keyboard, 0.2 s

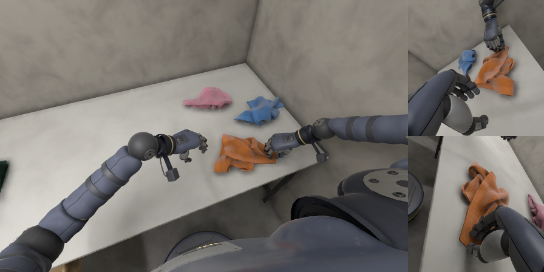R 299 664 359, 0 100 0, -99 0 13, 11, tips 15 34 125, 21 59 126, 4 60 125, -12 62 121, -28 62 109. L -29 549 304, 17 98 12, -80 20 -57, 42, tips 15 -18 124, 21 -75 125, 4 -75 125, -13 -76 122, -27 -78 109. Base. Head -20 55. Camera 1482, 0 82 57, 100 0 0

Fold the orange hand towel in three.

R> a2 x9 thumb 0 1 0 index 0 -3 0 middle 0 -2 0 ring 0 -2 0 little 0 -3 0
